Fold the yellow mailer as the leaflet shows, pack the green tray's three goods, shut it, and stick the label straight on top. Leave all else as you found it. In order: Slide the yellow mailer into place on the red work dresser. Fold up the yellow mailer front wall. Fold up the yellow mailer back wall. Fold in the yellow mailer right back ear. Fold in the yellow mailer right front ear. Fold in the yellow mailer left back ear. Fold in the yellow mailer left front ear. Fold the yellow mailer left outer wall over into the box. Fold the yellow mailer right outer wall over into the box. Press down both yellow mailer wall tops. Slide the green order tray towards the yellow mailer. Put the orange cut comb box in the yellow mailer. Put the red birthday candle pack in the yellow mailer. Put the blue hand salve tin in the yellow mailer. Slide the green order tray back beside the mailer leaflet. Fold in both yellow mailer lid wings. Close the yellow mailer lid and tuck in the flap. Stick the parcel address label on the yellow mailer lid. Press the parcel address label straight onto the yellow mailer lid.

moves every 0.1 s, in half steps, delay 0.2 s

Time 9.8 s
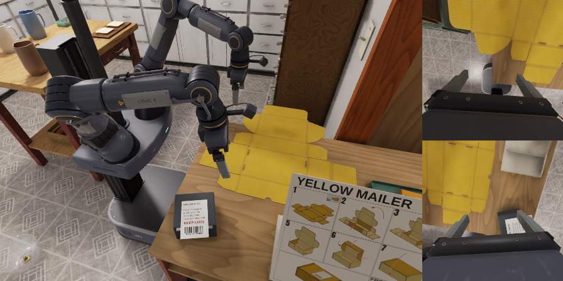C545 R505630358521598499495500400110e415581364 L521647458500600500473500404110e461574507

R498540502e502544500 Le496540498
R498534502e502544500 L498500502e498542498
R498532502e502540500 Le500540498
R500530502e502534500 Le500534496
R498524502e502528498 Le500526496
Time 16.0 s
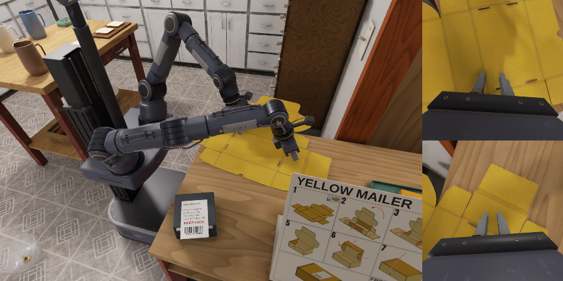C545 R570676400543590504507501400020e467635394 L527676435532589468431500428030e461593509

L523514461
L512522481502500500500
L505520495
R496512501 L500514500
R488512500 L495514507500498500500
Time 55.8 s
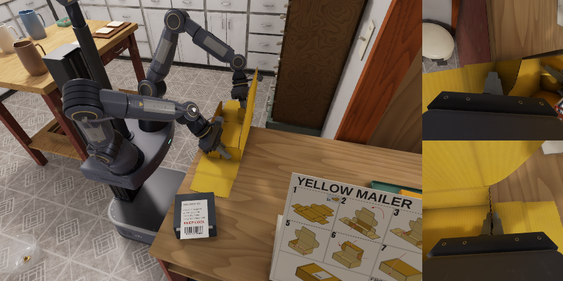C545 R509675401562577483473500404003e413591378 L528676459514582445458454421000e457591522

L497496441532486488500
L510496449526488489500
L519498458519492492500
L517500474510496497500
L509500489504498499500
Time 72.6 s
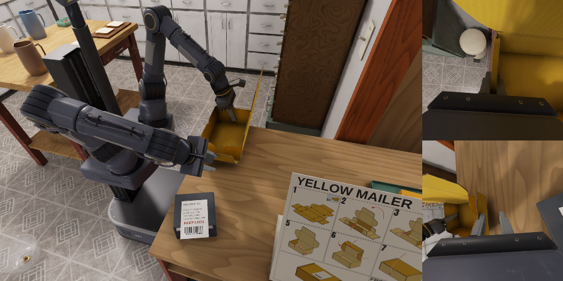C545 R496654377549578538477554419037e393591373 L518675456536593488473498404009e442584506

R512480548475500507500
R509486537481500506500
R506492529487500504500
R502496514492500501500
R501498508
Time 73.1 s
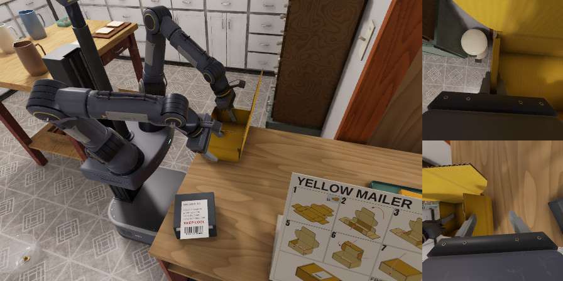C545 R499649389545586522475536410075e394589376 L518675456536593489472500404009e442584505

hold
R498498502
hold
R499498506
R500500514
R501502526
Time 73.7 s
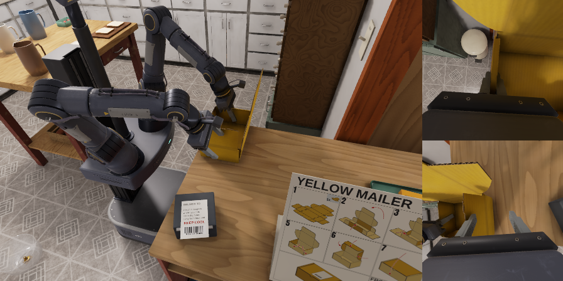C545 R499649390545587520475534409075e395589376 L518675456536593489472500404009e442584505

R503502539 L498500502500498500500
R504506547
R506512547496500501500 L498498502
R509520543494500503500
R509526543494500503500
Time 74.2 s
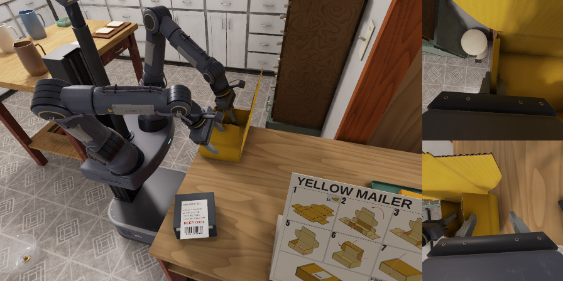C545 R500650397545587520475534409074e397589377 L518675456536593489472500404009e442584505

R507532537492500503500
R506538531490500503500
R505542525488500502497
R504542517488500502500
R501542510488500502490
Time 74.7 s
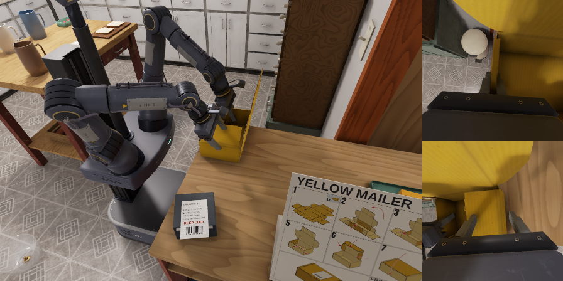C545 R503657407543590513473526407074e404590377 L518675456536593490472500404009e442584505

R499542506485500504500
R498538502485500504487
R498534500487498504500
R498532502489498505490
R498528498489500505500
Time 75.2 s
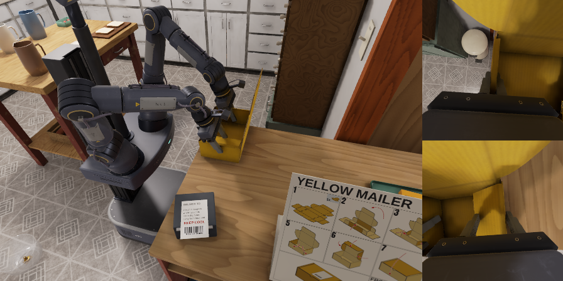C545 R503668409540592502472514405059e411591379 L518675456536593490472500404009e442584505

R498526500492500503490
R498524498494500501500
R498518500496498501490
R497512496498500502500
R496508498500500500490
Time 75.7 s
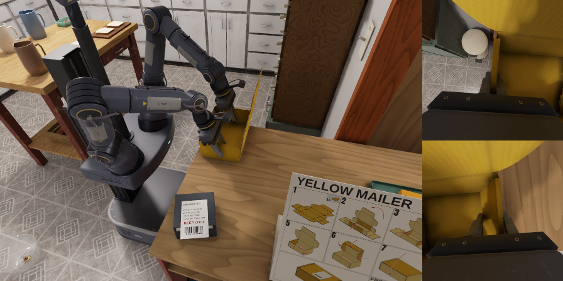C545 R503674407537593492472503404042e416591380 L518675456536593490472500404009e442584505

R497506494500500500491
R497500496500498500492
R497498492
R495494489502500500490
R496492487502500500490
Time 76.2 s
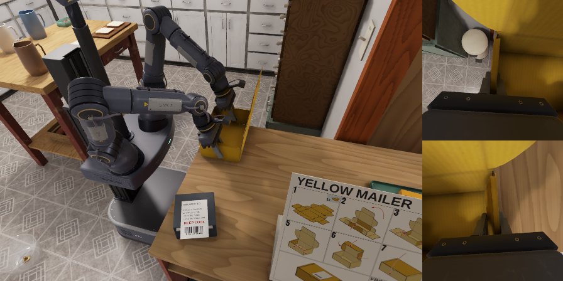C545 R502676405536593489473499404025e416591380 L518675456536593490473500404009e442584505

R497492492
R497492494500500500497
hold
hold
hold
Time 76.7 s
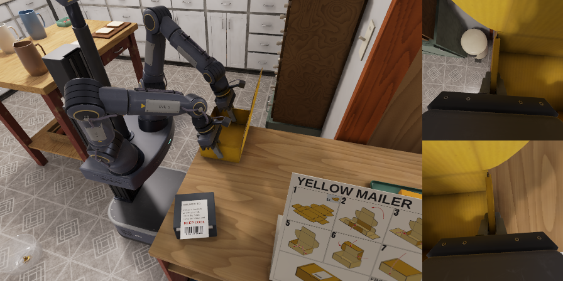C545 R502675403536593490473501404011e414591379 L518675455536593489473500404009e442584505

hold
L500498500
R498498498498502500489
hold
L500500502
hold
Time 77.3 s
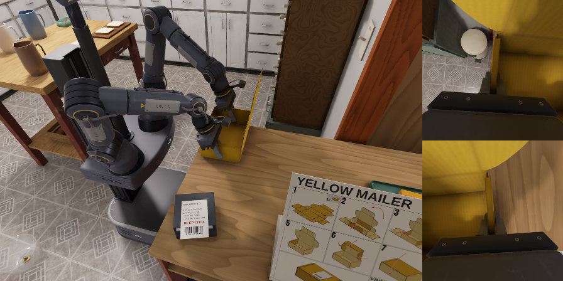C545 R502674402536593489472500404011e414591380 L518675455536593489472500404009e442584504

hold
hold
R496498500
hold
hold
R498498500
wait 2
R499496496500498498500 L496498500
R497496490500496498500 L495496493500496500500
R498496482500494500500 L490496487500494500500
R499496478500494500500 L490498485500494500500
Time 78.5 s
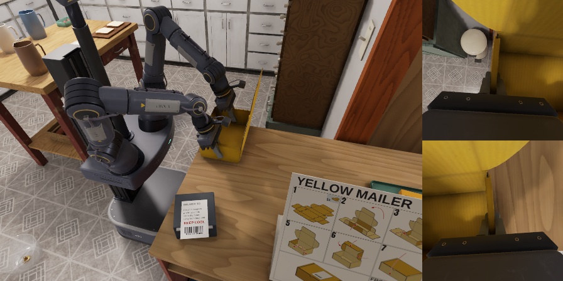C545 R502674402536593489472500404009e414591380 L518675455536593489472500404009e442584504

R499498480500494500500 L490500485500494500500
R498500486 L491502491
R497500492
L498500502
hold
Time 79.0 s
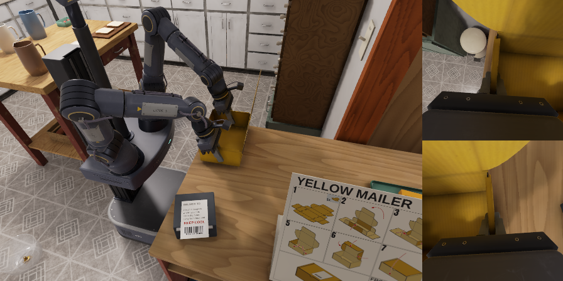C545 R502674397536593491477500403009e412591378 L516675451536593491477500403009e441584501

hold
R498498500500500498510 L500500504500498500510
hold
hold
L500500504502500500500
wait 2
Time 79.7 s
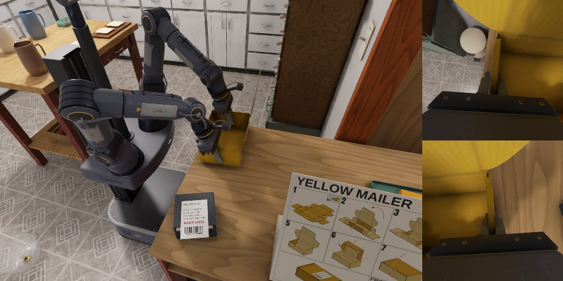C545 R502674397537593491476499403011e412591378 L515675451536593491477500403019e441584501

R498500502
R498502500500500502500 L498500504
R498506500498500502500 L496502503502500498500
R498508498494500501500 L493506505506500499500
R498510498494500501500 L493506505506500499500
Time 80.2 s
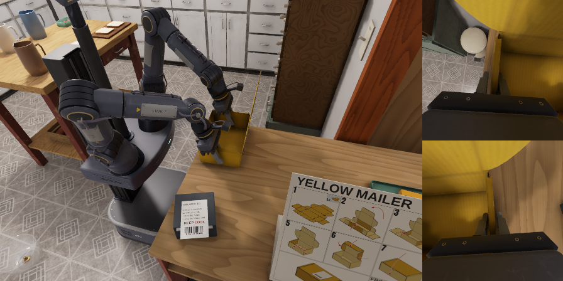C545 R502675397536593491477500403019e411591378 L515675451536593492477500403019e441584501

R497506496496500501500 L497504508504500499500
R497502494 L499502508
R495498491498500500500 L501500510
R497498492 L501498510
R497498492 L501498510
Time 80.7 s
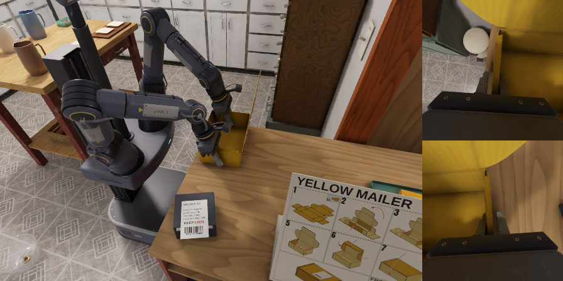C545 R501677396535593488477496403020e413591378 L515677452538593495477504403019e440584500

R497498492 L501498510
hold
L501500510
R497502494 L501502510
R497506494 L501508508
R497512496 L501512508
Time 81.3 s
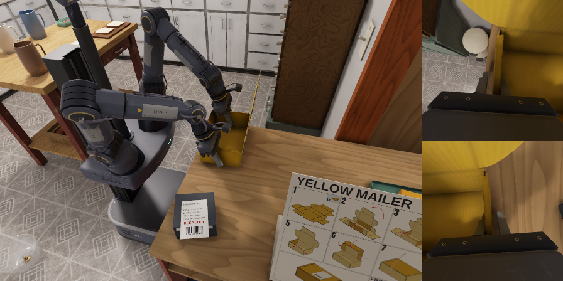C545 R501676396536593489477497403021e412591378 L515676452537593494476503403020e440584500

R497518496 L499518506
R497520496 L499520506
R496520498 L500522504
R498522500500500500500 L500522502
R498522500 L500522502502500500500
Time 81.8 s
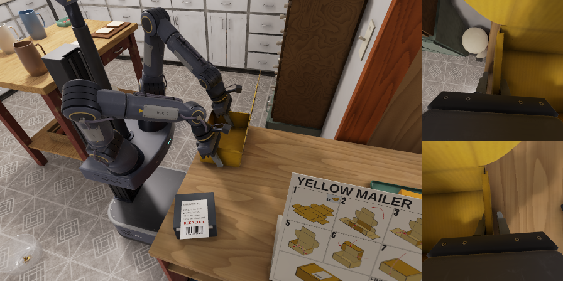C545 R501678396536593489477497403020e413591378 L515678452537593493476502403020e441584500

R500524500 L500522500
R500524500 L500524500500498496500
R500526500 L502526500
R500528500
L502528502
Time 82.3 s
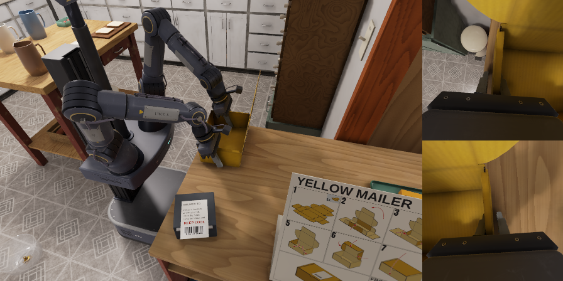C545 R501679396535593490477498403019e414592378 L514679452536593492476501403019e442585499

hold
hold
R502526498497502496500
hold
hold
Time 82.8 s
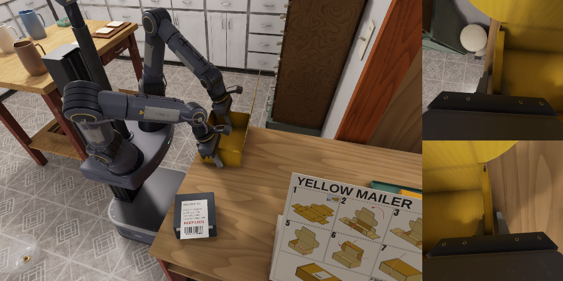C545 R501679396534594491478499403019e414592377 L514679452534594492476501403019e442585500

hold
hold
hold
hold
hold
